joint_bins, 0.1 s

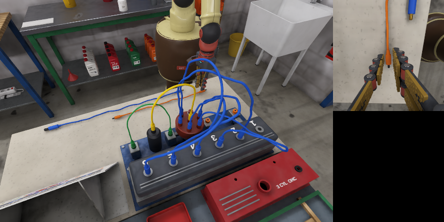R joints -12 17 25 114 0 24 -105, 480 94 51, 0 0 -100, -89 -45 0, 19. Torso joints 256. Base. Camera 1178 -51 659, -65 -4 -76, -3 100 -2

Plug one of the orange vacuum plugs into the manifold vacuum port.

128 130 129 127 128 125 128 36 128 128 128 128
